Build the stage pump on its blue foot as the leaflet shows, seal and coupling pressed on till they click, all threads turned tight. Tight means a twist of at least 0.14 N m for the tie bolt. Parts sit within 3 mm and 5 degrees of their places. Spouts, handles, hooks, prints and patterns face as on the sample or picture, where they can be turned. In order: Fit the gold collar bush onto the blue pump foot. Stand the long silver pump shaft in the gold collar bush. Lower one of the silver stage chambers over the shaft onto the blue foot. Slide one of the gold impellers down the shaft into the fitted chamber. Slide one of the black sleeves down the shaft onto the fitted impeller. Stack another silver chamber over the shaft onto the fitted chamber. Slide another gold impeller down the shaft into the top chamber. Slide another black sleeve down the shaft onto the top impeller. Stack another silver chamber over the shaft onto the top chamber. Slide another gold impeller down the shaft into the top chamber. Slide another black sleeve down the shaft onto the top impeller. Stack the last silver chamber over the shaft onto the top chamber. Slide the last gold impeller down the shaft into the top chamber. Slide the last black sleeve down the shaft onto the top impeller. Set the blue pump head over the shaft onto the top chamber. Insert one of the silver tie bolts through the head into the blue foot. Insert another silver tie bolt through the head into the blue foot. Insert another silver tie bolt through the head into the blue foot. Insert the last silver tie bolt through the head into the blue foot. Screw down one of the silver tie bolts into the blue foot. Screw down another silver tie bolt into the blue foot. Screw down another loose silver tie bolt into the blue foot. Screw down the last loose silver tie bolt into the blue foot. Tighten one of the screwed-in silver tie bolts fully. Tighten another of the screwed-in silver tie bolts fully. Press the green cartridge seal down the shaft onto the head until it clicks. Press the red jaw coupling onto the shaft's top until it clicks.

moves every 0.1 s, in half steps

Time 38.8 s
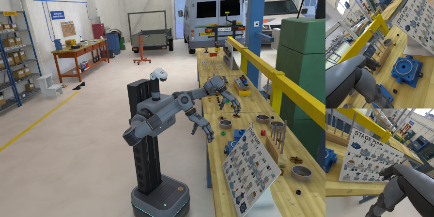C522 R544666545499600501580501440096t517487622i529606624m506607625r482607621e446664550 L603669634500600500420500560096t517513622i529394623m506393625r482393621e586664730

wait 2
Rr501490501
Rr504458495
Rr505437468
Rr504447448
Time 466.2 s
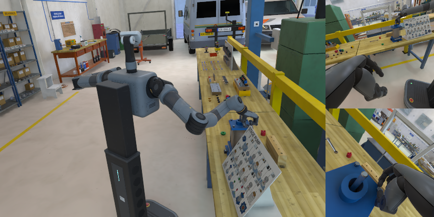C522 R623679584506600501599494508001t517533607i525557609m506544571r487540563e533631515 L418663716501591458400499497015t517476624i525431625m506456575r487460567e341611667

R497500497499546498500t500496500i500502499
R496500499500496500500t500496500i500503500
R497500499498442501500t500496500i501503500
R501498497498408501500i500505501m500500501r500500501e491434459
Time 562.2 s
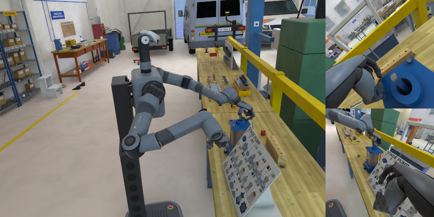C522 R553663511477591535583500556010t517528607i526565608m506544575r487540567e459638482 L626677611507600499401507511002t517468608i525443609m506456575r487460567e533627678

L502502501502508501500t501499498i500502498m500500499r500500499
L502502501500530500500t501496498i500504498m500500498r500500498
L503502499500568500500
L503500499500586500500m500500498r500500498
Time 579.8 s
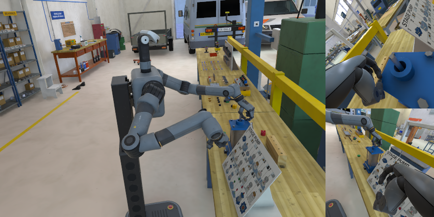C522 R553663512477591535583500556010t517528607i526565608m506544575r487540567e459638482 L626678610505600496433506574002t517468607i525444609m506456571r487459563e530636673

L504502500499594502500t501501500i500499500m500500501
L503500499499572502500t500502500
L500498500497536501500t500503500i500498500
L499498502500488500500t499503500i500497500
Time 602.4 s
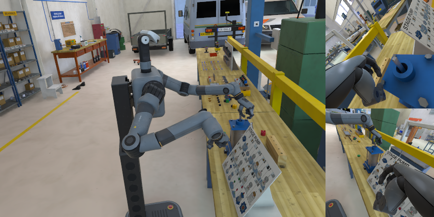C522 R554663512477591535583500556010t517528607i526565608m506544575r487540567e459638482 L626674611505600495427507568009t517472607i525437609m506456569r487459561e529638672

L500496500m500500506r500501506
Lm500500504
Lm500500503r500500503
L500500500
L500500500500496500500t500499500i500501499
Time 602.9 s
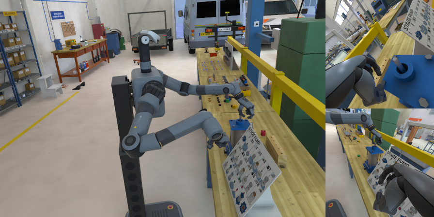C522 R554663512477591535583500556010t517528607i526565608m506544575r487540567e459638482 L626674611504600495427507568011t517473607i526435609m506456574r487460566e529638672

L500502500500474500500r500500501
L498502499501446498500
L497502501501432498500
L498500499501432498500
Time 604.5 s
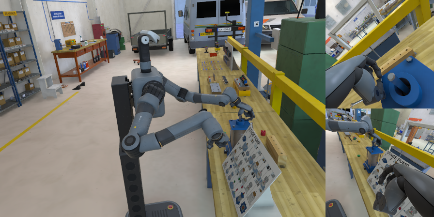C522 R553663512477591535583500556010t517528607i526565608m506544575r487540567e459638482 L626679611507600500401507509003t517469608i525442609m506456574r487460567e525647664

L502500501500506500500t500497499i500502499
L500500500498508499500t501487495i499510494m500500498r500500497
L498500499498524499500t502483493i499512492m500500497
L500500500500542500500t502488495i500509494r500500497
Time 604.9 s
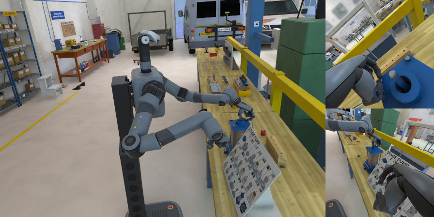C522 R554663511477591535583500556010t517528607i526565608m506544575r487540567e459638482 L626679611507600499402508519002t517468607i525443608m506456573r487460565e525646666

L500500500500550500500t502487495i499511494m500500497r500500497
L500500500500552500500t503485493i499513492m500500497r500500497
L501500498500554500500t503483491i499516490m500500497r500500497
L501500498500552500500t503481490i499518488m500500497r500500497
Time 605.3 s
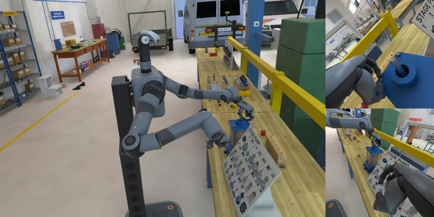C522 R554663512477591535583500556010t517528607i526565608m506544575r487540567e459638482 L627679610506600496416507554002t518468608i525443609m506456569r487460561e527642671

L501500498500532500500t502483492i499516490m500500497
L500500500500512500500t502483491m500500497r500499497
Lt501487494i499512493m500500497
Lt502485493i499514491m500500497r500499498
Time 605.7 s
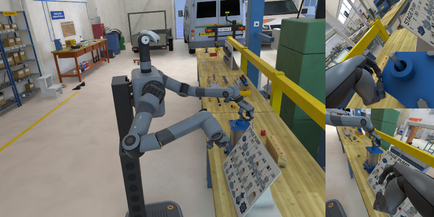C522 R554663512477591535583500556010t517528607i526565608m506544575r487540567e459638482 L627679610506600495425507565002t518468608i525443609m506456566r487459558e528639671

Lt501487494i499512493
L500498500t501495498i500505497m500500501
L500496500t500501500i500499500r500500501
L499492502
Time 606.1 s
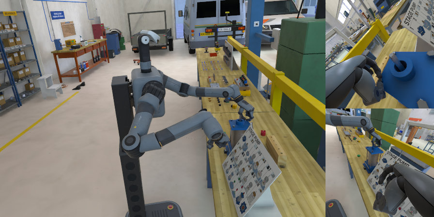C522 R554663512477591535583500556010t517528607i526565608m506544575r487540567e459638482 L627678610506600496425507565002t518468608i525443609m506456565r487459557e528639671

L499488502t500502500i500498500
L497482501t500503500i500497500
L497476501t500505500i501493500m500500503r500501502
L499482502t500503500m500500506r500501505
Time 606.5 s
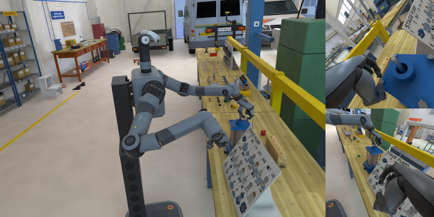C522 R554663511477591535583500556010t517528607i526565608m506544575r487540567e459638482 L626675610506600496425507566007t518471608i525439609m506456566r487459558e529639672

Lm500500506r500501506
Lt499500500m500500506r500500506
hold
L500500500500496500500t499499500
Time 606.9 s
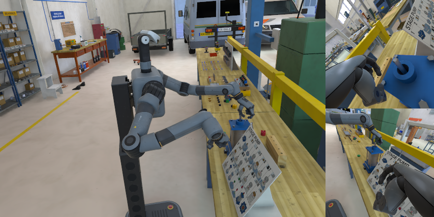C522 R554663511477591535583500556010t517528607i526565608m506544575r487540567e459638482 L626674611506600496425507565011t517473608i526435609m506456574r487460565e529638672

L500502500499462502500t500499500m500500501r500500501
L497504501499424502500
L497506498500422500500
L497506498501444498500
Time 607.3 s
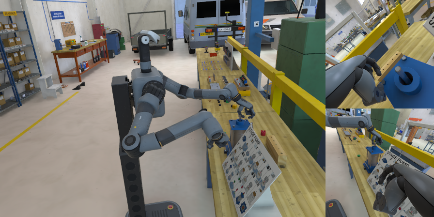C522 R554663512477591535583500556010t517528607i526565608m506544575r487540567e459638482 L626675611506600497405507530010t517472608i526435609m506456574r487460566e526643669

L500508500501470498500
L502512501500488500500
L501514503
L499512502t500499500i500502500
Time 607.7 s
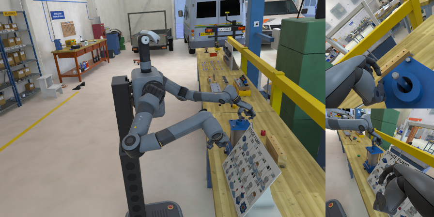C522 R554663512477591535583500556010t517528607i526565608m506544575r487540567e459638482 L626677611507600498402507516010t517472608i526435609m506456574r487460566e525645667

L500510500t500496500i499505500
L501508498
L501506498500504500500i499505500
L503502499500506500500t500498500i499505500
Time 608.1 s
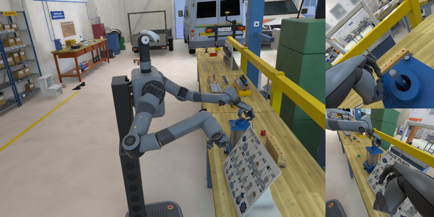C522 R554663511477591535583500556010t517528607i526565608m506544575r487540567e459638482 L626679611507600498402507518004t517468608i525440609m506456574r487460566e525646667

L502500501500506500500i499505500
L502500501500506500500t500503500i499505500
L502500501500508500500t500499499i500503498
L499502502500508500500t501488494i499511492m500500498r500500498
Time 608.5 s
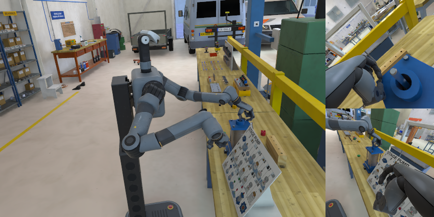C522 R554663511477591535583500556010t517528607i526565608m506544575r487540567e459638482 L627679610507600498403507523003t517470608i525444610m506456574r487460566e526645667

L499500502500522500500t503479489i499517487m500500497r500500497
L500500500500540500500t504476487i499520485
L500500500500550500500t504477487m500500497r500500497
L502500501500552500500t504475486i498522484m500500497r500500497
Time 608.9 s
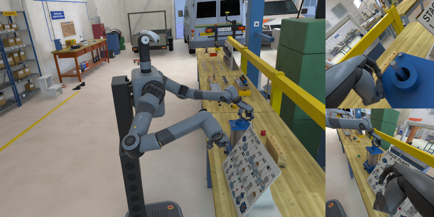C522 R553663512477591535583500556010t517528607i526565608m506544575r487540567e459638482 L626679610506600497411507546001t517467608i525444609m506456571r487460563e527642670

L503500499500554500500m500500497
L503500499500552500500m500500497r500500497
L502502501500536500500e517474503
L502502501500516500500m500500497r500499497
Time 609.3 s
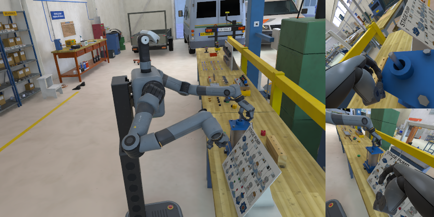C522 R553663512477591535583500556010t517528607i526565608m506544575r487540567e459638482 L627679610504600495431507572001t518468608i525444610m506456568r487460560e530637671

hold
L500502500500502500500m500500497r500499498
Lt503478487i498519485r500499499
L502500501t501490496i499509495m500499500
L500496500t500501500i500500501m500500502r500501501
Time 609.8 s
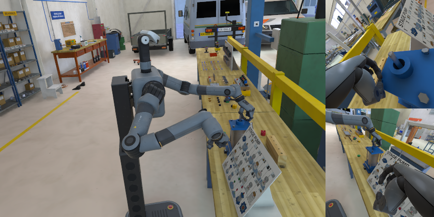C522 R553663512477591535583500556010t517528607i526565608m506544575r487540567e459638482 L627679610504600495432507573001t518468608i525444610m506456564r487458557e530636672

L499492502i500499500r500501501
L498488503t500502500i500498500
L498482503t500503500i500497499
L499476502t500505500i501493500m500500502r500500503
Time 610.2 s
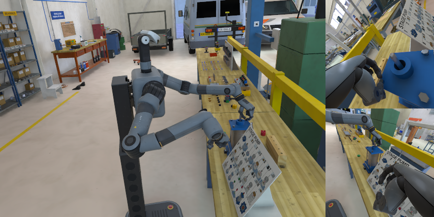C522 R554663512477591535583500556010t517528607i526565608m506544575r487540567e459638482 L626676610504600495433507574004t518470608i525442610m506456566r487459558e530636673

L500482500i501492499m500500505r500501505
L500492500t500502499m500500506r500501506
Lm500500506r500500505
L500500500r500500504
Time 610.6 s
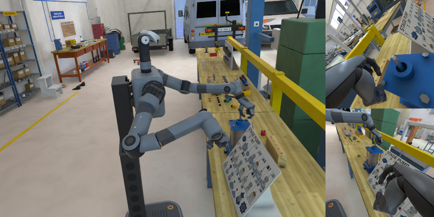C522 R554663511477591535583500556010t517528607i526565608m506544575r487540567e459638482 L626674610504600495433507574011t518473608i526435609m506456572r487460564e531635673

Lt500499500i500501500
L500502500500486500500t500498499i500502499r500500501
L499502502500468500500t500499500i500501500m500500501r500500501
L497506501499468497500
